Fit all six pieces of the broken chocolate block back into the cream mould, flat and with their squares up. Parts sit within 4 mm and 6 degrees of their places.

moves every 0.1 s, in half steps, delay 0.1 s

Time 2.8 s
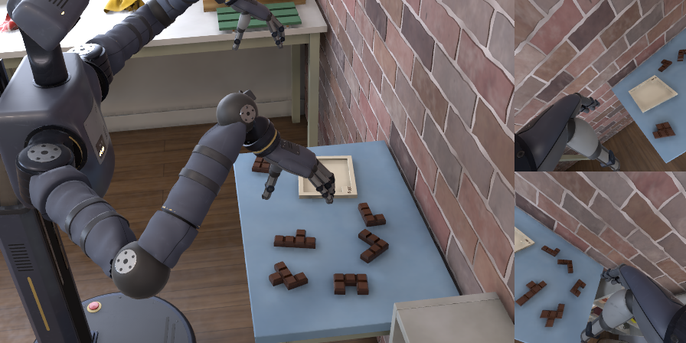C537 R514684487500600500600500504096t515488623i521606624m504606625r487607622l472604602e447677431 L497672629500600500400500496096t515512623i521394624m504394625r487393622l472396602e426667679

hold
B500500496
B500500485
B500500469
R500500496 L501500495 B500500454
R499500494 B500500442
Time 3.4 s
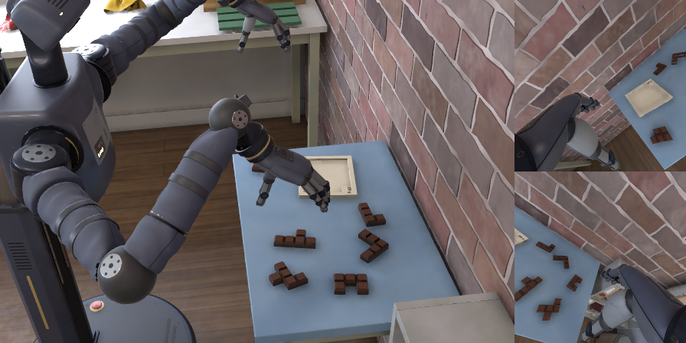C537 R510684479500600500600500498096t515488623i521606624m504606625r487607622l472604602e442677428 L501672621500600500400500503096t515512623i521394624m504394625r487393622l472396602e432667676

R499500494 B500500434
L499498498 B500500429
R497500499 B500500428
B500500430
B500500436
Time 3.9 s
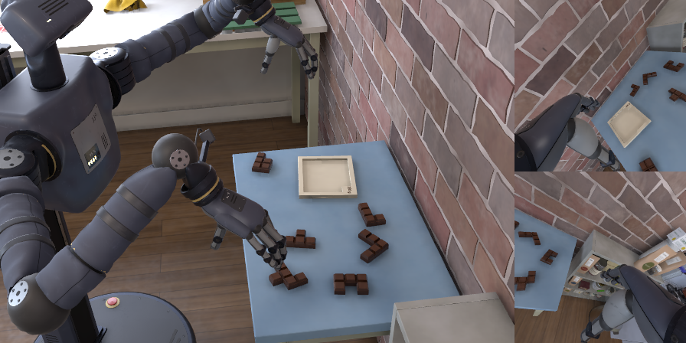C537 R485684443500600500595500470096t515488623i521606624m504606625r487607622l472604602e403677413 L517672582500600500405500530096t515512623i521394624m504394625r487393622l472396602e467667653

B500500445
R502500503 B500500457
B500500471
L500500504 B500500487
R502498503 L501500506
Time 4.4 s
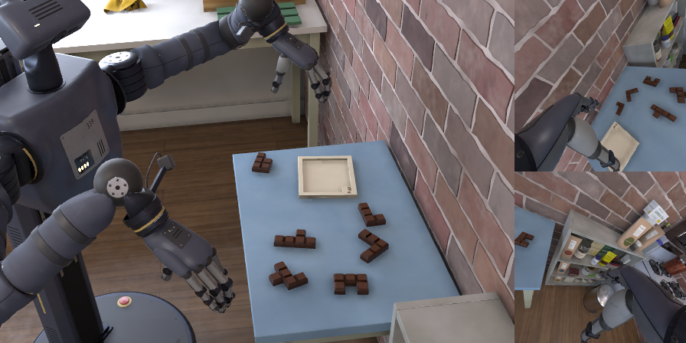C537 R469685428500600500590500457096t515488623i521606624m504606625r487607622l472604602e384677410 L520672561500600501410500543096t515512623i521394624m504394625r487393622l472396602e481666638

hold
hold
hold
L499500498
R500500500
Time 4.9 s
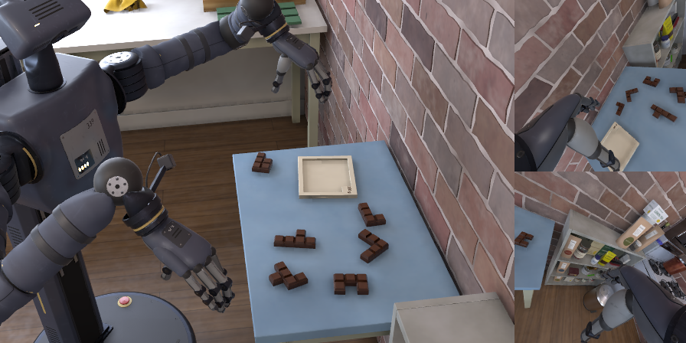C537 R470684428500600500590500457096t515488623i521606624m504606625r487607622l472604602e384677410 L520672562500600500410500543096t515512623i521394624m504394625r487393622l472396602e481667639

hold
hold
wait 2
Li499500500m500504500
Li498500500m500524497r500516501l500505502
Li496500500m501551480r500543492l502529507
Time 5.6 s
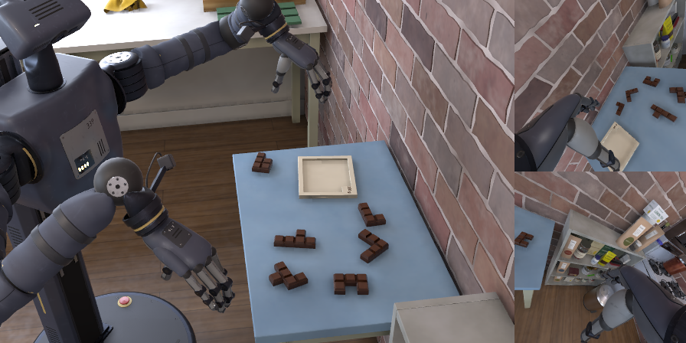C537 R470684429500600500590500457096t515488623i521606624m504606625r487607622l472604602e384677410 L520672562500600500410500543096t515512623i520394624m504401625r488396622l472397603e481667639

Li495500500m502555456r502563465l506558492
Lm502535456r503549448l507559464
Lm501513472r502524457l505535455
Lr501504479l501509468
Lm500502495l500500488
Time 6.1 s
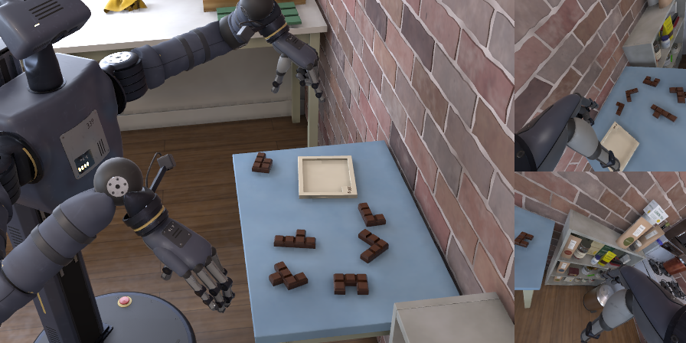C537 R470684429500600500590500457096t515488623i521606624m504606625r487607622l472604602e384677410 L520672562500600500410500543072t515512623i515396624m506456578r490461571l478462566e481667639

Lt500498501i500502501r500499495l500499494
L503506498500498500500t500490501i500511501r500499496
L509516495500496500500t500489501i500512501m500500499
L518532492500494500500t500487501i500512497
L528548489500490500500i500510489
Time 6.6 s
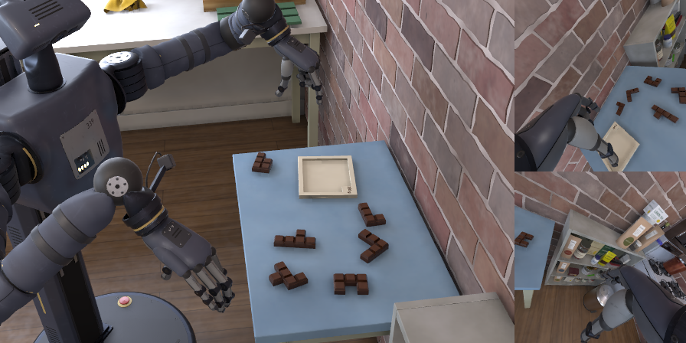C537 R470684429500600500590500457096t515488623i521606624m504606625r487607622l472604602e384677410 L522675561500600500409500541054t515502625i515409625m506457574r490460566l478461560e481668639

L533558486500486500500t500495499i501512482
L534562483500484500500t500499497i501510485
L535566485500484500500t500495493i501510492
L537566484499484498500t501490486i501509498
L537564484499484498500t500489484i500505500
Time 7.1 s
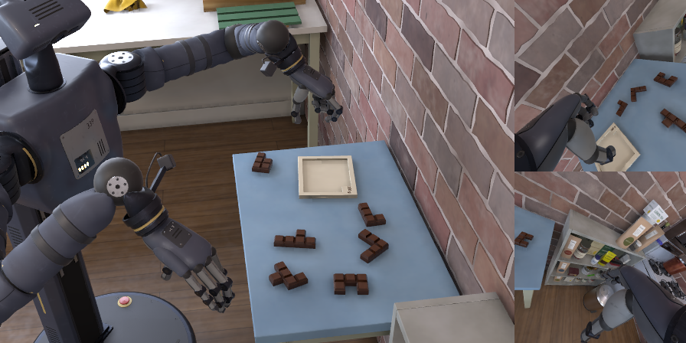C537 R470684428500600500590500457096t515488623i521606624m504606625r487607622l472604602e384677410 L531691558500600500404500529038t516493621i517425608m506457574r490460566l478461560e483672636

L537564484500484500500t500490487i500504500
L535564485500486500500t500491494
L535564485500486500500t501493498i500501500e510518481
L537564484499484498500t500497499i501505498m500500499r500500499l501500499e510516478
L537564484499484498500t500503500i500501500m500499500r500501500l501500500
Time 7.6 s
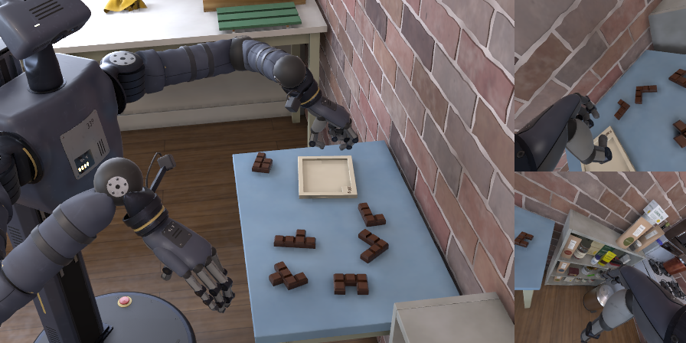C537 R470684429500600500590500457096t515488623i521606624m504606625r487607622l472604602e384677410 L540708553499600500401499515020t516478607i517431608m506457574r490460566l478461560e486679631

L536564482500484500500t500499500m500499500r500500501
L537564484502484499500t501495499i501503499m500500499r500500499l500500499
L535566485502486499500t501499500i500499500m500501500r500499500l500501500
L535566485499486498500t501498500m500500501l500501500
L536564482499484498500i499497501m500500501r500500501
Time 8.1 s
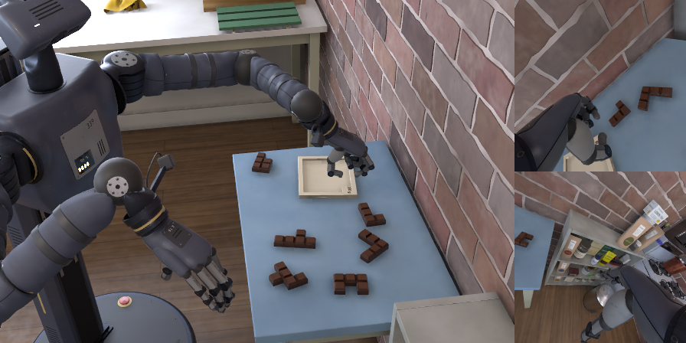C537 R470684428500600500590500457096t515488623i521606624m504606625r487607622l472604602e384677410 L551728548500600500400500499018t517477606i518432607m506457574r490460566l479461560e490687620

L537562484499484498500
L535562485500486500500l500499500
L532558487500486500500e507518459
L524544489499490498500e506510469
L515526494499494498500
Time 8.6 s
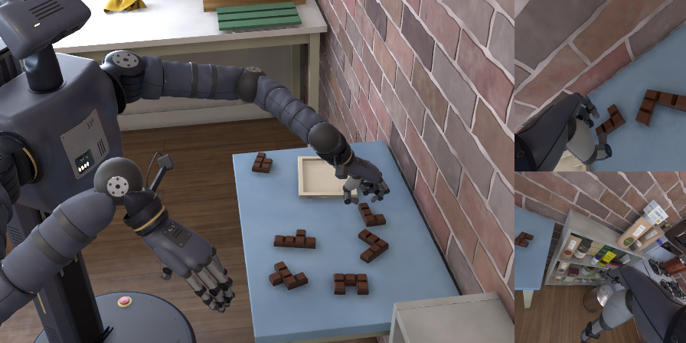C537 R470684428500600500590500457096t515488623i521606624m504606625r487607622l472604602e384677410 L560743544499600500401499487017t517475606i517431607m506456574r490460566l478461560e492692610

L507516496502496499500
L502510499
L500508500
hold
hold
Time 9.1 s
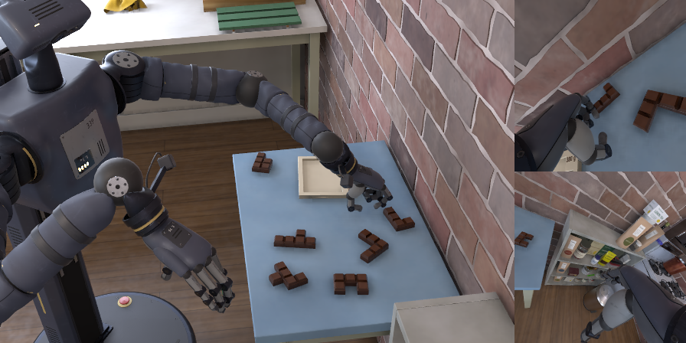C537 R470684428500600500590500457096t515488623i521606624m504606625r487607622l472604602e384677410 L561746544500600501401500485017t517475606i517431607m506456574r490460566l478461560e492693608

hold
L500494500
L502486499
L510476497499498498500
L521470493500496500500
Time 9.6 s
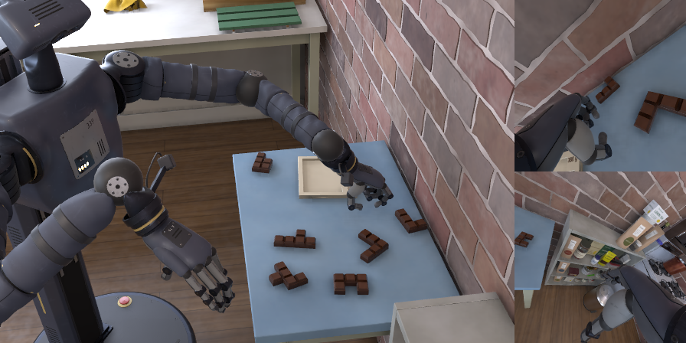C537 R470684429500600500590500457096t515488623i521606624m504606625r487607622l472604602e384677410 L562744544500600501401500485017t517475606i517431607m506456574r490460566l478461560e492693608

L540474486500492500500
L560482480500488500500
L569498477500486500500
L568512478499488498500
L549524486499490498500
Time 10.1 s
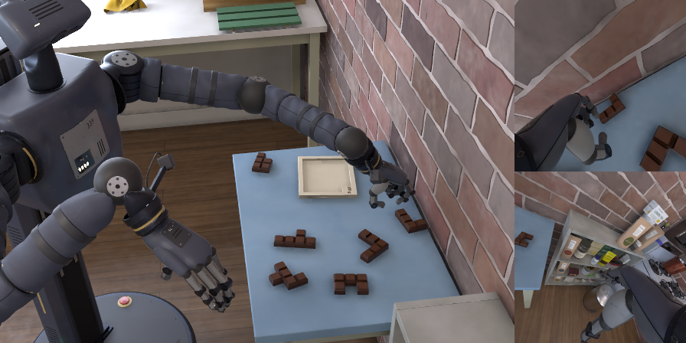C537 R470684428500600500590500457096t515488623i521606624m504606625r487607622l472604602e384677410 L575740539499600500403499476017t517475606i517431607m506456574r490460566l478461560e494690594

L530528492
L514522497
L504514500501498497500
L501508502
hold
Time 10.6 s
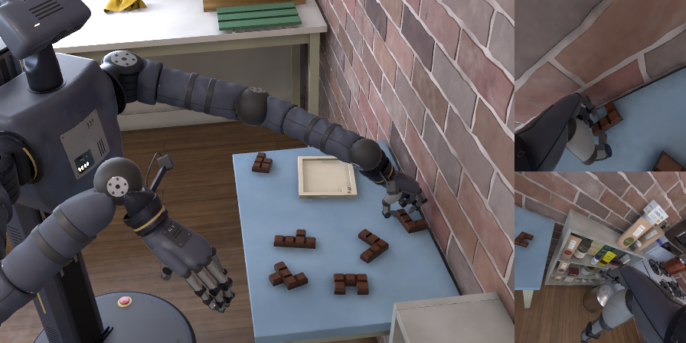C537 R470684429500600500590500457096t515488623i521606624m504606625r487607622l472604602e384677410 L581746538500600500404500472017t517475606i517431607m506456574r490460566l478461560e493690580

hold
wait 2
L500494500
L497488499
L483484498501500497500
L472484495502500492500
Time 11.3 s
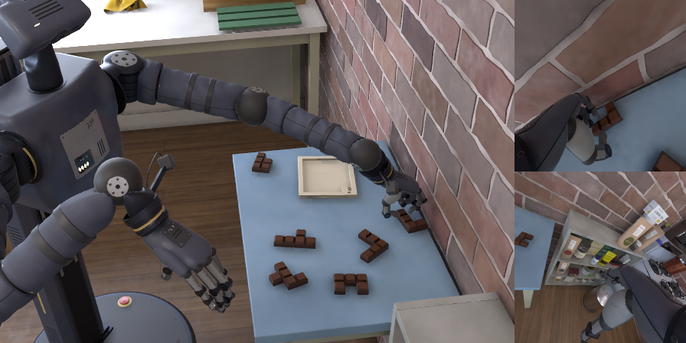C537 R470684428500600500590500457096t515488623i521606624m504606625r487607622l472604602e384677410 L581744537501600500404501472017t517475606i517431607m506456574r490460566l478461560e494690583

L482490496506500483500
L504496495507500475500e501502513
L526506497507502480500
L538512499504502486500
L528514500
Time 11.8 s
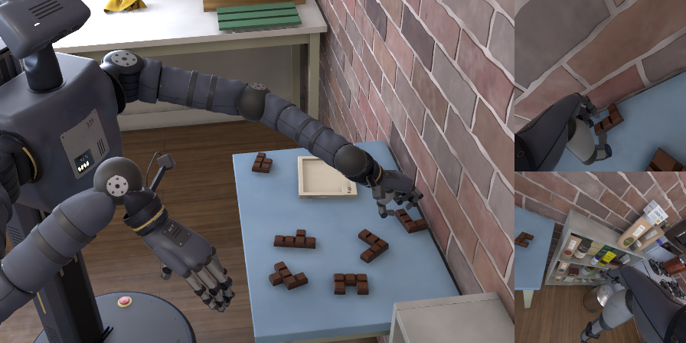C537 R470684429500600500590500457096t515488623i521606624m504606625r487607622l472604602e384677410 L581743537516599505405516473017t517475606i517431607m506456574r490460566l478461560e494691586

L510512501
hold
hold
hold
hold
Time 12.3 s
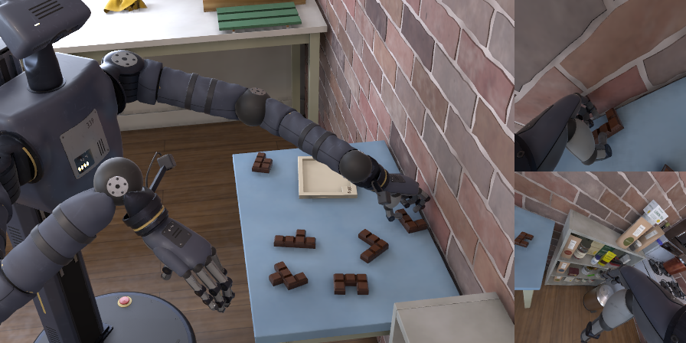C537 R470684429500600500590500457096t515488623i521606624m504606625r487607622l472604602e384677410 L584745537518598505406519473017t517475606i517431607m506456574r490460566l478461560e493692583

L500508500
L499514503
L498522501
L500526500500498500500
L500522500
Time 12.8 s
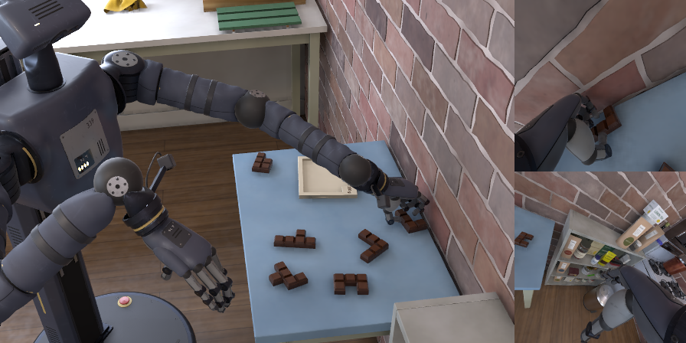C537 R470684429500600500590500457096t515488623i521606624m504606625r487607622l472604602e384677410 L584750537518598505406519472017t517475606i517431607m506456574r490460566l478461560e492694582

L500514500
L500508500
hold
L500500500
Lt499500500
Lt500496500i500504500
Lt500495500
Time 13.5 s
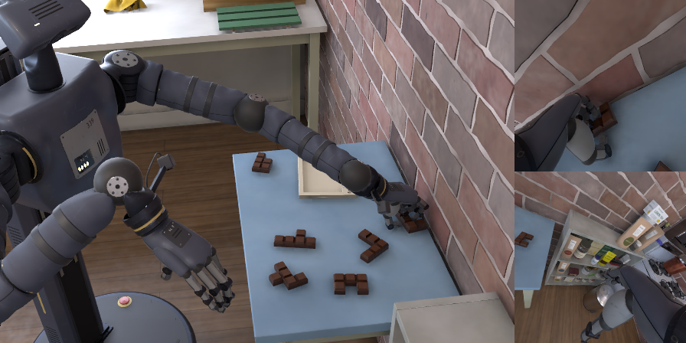C537 R470684428500600500590500457096t515488623i521606624m504606625r487607622l472604602e384677410 L584752537518598505406519472017t517475606i517431607m506456574r490460566l478461560e492695581

Li501505500
Li500505500
Lt500501499i500501499
Lt500498498i500504498m500500498r500500498l500500498
Lt500495497i501506496m500500497r500500497l501500497
Lt501493497i501506497m500500497
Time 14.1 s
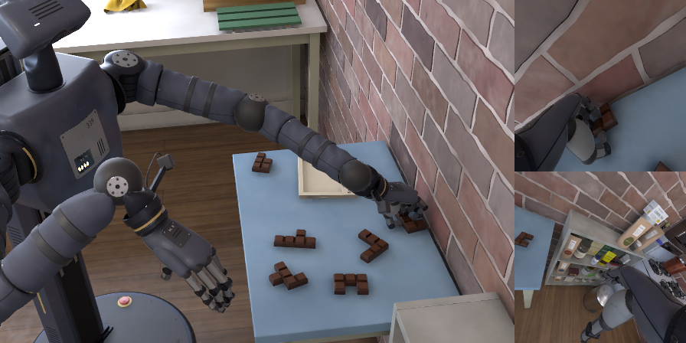C537 R470684428500600500590500457096t515488623i521606624m504606625r487607622l472604602e384677410 L584752537518598505406519472012t517472606i518435607m506457573r490460565l478461559e492695581

Lt501492498i501507498m500500497r500500497l501499497
L500494500m500500497r500500497
L500486500m500500497l500500498
L500472500i501507498m500500497r500500497l500500498
L499462503t501491496i501508497m500500497l500500498
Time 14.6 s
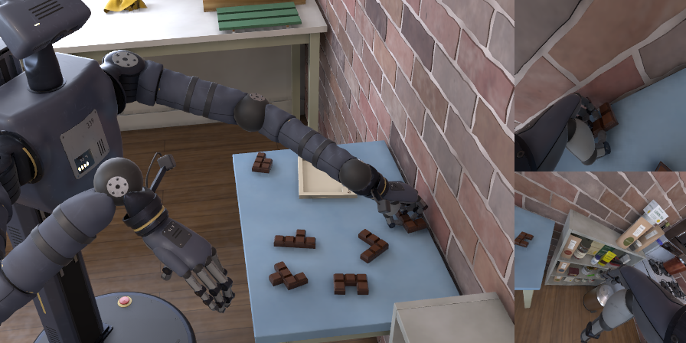C537 R470684428500600500590500457096t515488623i521606624m504606625r487607622l472604602e384677410 L584750537518598505406519472011t517472607i518436607m506456568r490460561l479460555e493694582

L489458513500502500500
L478462526500506500500m500500497r500499497l500499498
L458468552500512500500e502488609
L439472574500516500500e492484640
L425478591500518500500m500499498r499499499l500499499
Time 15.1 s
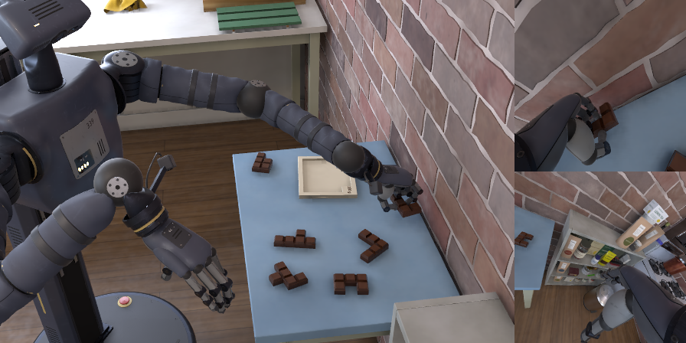C537 R470684428500600500590500457096t515488623i521606624m504606625r487607622l472604602e384677410 L580741542519598504405520477010t517472607i518436607m506456564r490459557l478459552e494692596

L418486595499518503500
L415496597499520503500
L416504596499520503500r500498499
L420514594499520503500
L425520586499518503500
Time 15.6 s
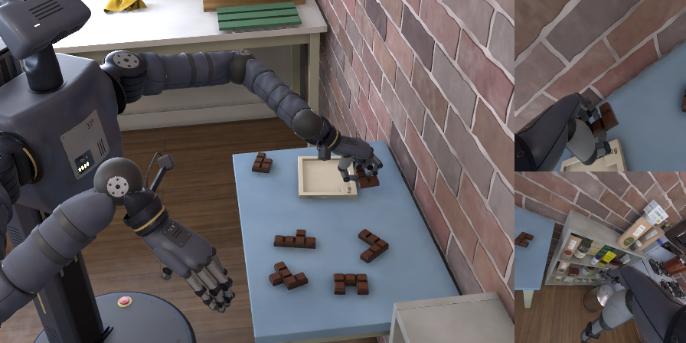C537 R470684429500600500590500457096t515488623i521606624m504606625r487607622l472604602e384677410 L559738567520598501402520493011t517471607i518436607m506455563r490458556l478458551e482688634

L443528565500514500500
L465532540500508500500
L483528519499504503500
L495520507
L501512502
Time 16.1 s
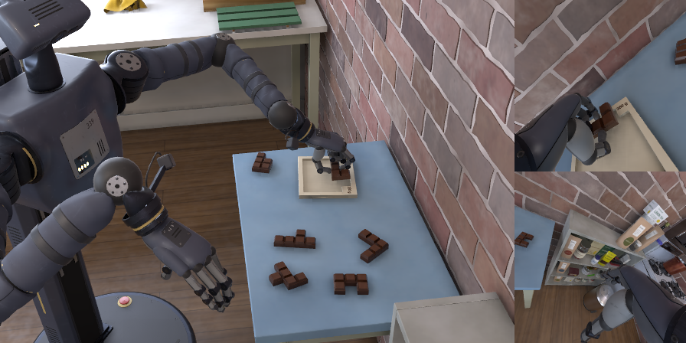C537 R470684429500600500590500457096t515488623i521606624m504606625r487607622l472604602e384677410 L546745582519598498402519504011t517471607i518436607m506455563r490457556l478458551e470685651

L500504500
hold
L500500500
hold
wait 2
L503502501500498509500e509492492
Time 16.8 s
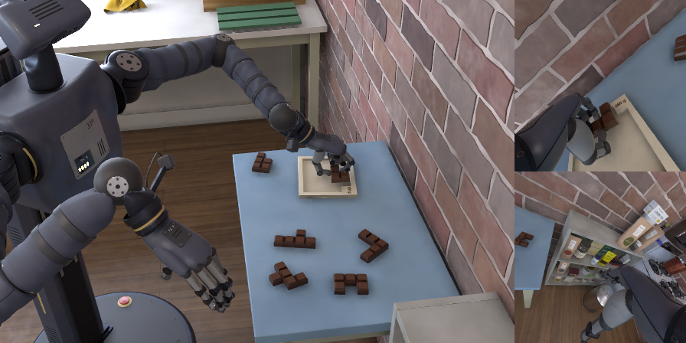C537 R470684429500600500590500457096t515488623i521606624m504606625r487607622l472604602e384677410 L546746582519598498402519504011t517471607i518436607m506455563r490457556l478458551e470685651

L504504500500498516500
L503504498498500513500
L500508500499500505500
L498508501t501491495i501507498
L500510500
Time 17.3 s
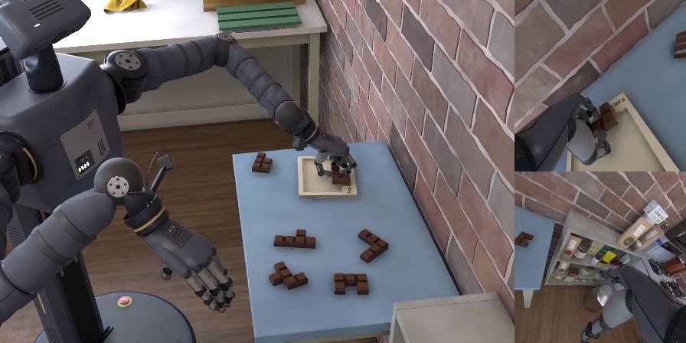C537 R470684429500600500590500457096t515488623i521606624m504606625r487607622l472604602e384677410 L546748582510599498401510503011t517471607i518436607m506455563r490457556l478458551e471685649

L502510496
L504510495
hold
hold
hold
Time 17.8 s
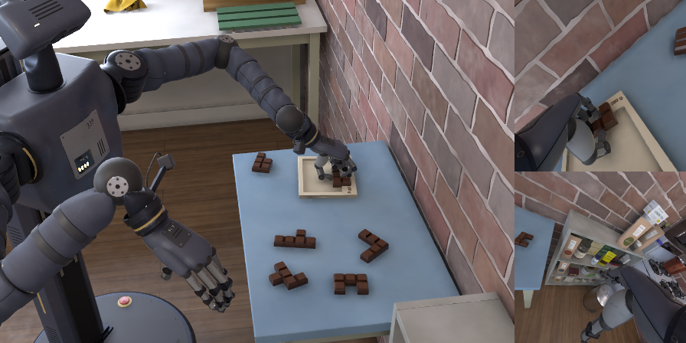C537 R470684429500600500590500457096t515488623i521606624m504606625r487607622l472604602e384677410 L546750582511599498401511503011t518471607i518436608m506455563r490457556l478458551e472686648

hold
Lt500496498i500504499
Lt500499500i500501500
L500498500t500502500i500499500
L500496500t500503500i500497500
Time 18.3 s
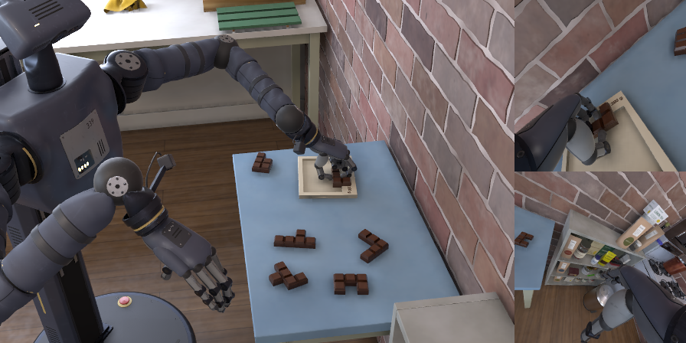C537 R470684429500600500590500457096t515488623i521606624m504606625r487607622l472604602e384677410 L547750582511599498401511503011t517472607i517436608m506455563r490457556l478458551e472686648

L500490500t500504500i500496500
L500484500t500504500
L500476500t500501500i500497500m500501503r500502502l500501502
L500472500m500501507r500503504
L500482500m500501509r500502507l501502505
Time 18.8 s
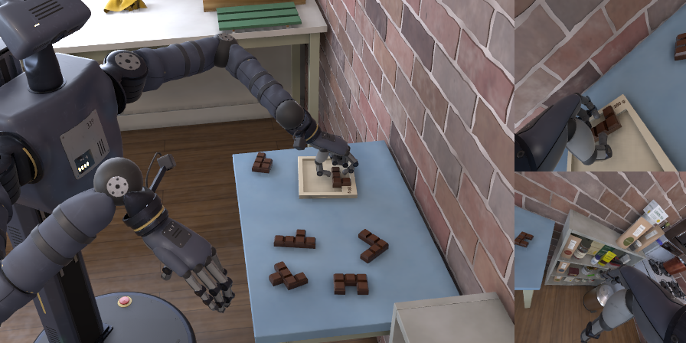C537 R470684429500600500590500457096t515488623i521606624m504606625r487607622l472604602e384677410 L547745582511599498401511503017t518476607i517431608m506456565r490459558l478459553e472684649

Lt499500499l500501503
L499500498m500500505r500500503
Lr500500502l501501503
L499498498r500500502
L499492487501508502500r500500502l501501503
